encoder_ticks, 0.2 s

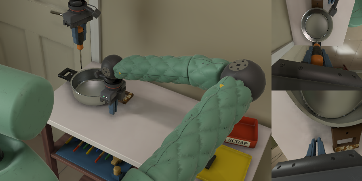R joints 105 14 -113 104 -80 68 -6, 677 128 28, -1 0 -100, 100 2 -1, 7. L joints -43 131 46 105 116 -78 121, 750 336 248, 0 1 -100, -98 19 0, 28. Torso joints 545. Base. Camera -202 -455 972, 68 38 -62, 51 -86 4
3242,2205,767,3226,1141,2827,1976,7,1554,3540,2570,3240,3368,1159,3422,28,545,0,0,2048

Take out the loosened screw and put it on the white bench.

3236,2203,763,3226,1131,2821,1980,0,1556,3540,2570,3242,3367,1159,3423,0,546,0,0,2048
